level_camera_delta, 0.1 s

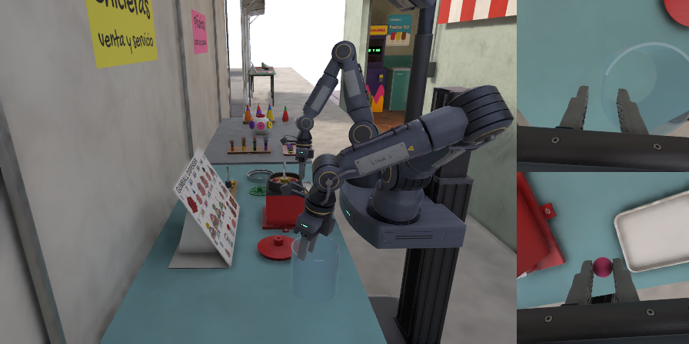R 176 532 1411, -5 99 -16, 25 16 95, 23. L 110 488 758, -17 98 13, 58 -1 82, 33. Base. Camera 641, -1 34 94, 100 2 0

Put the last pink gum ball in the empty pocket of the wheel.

R517465459502517498496 L500500500 B500500500
